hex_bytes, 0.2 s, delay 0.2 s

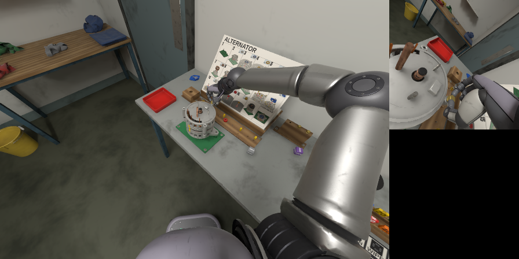R 80 458 483, 1 100 -1, -54 1 84, 3, tips 14 27 90, 15 48 92, 6 37 55, -8 34 50. Base. Head -6 54. Camera 613, 0 81 58, 100 0 0

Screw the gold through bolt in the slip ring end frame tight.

81980C7FA805800421F0F8017AE8127F185B81D800800800800800813800800800800800
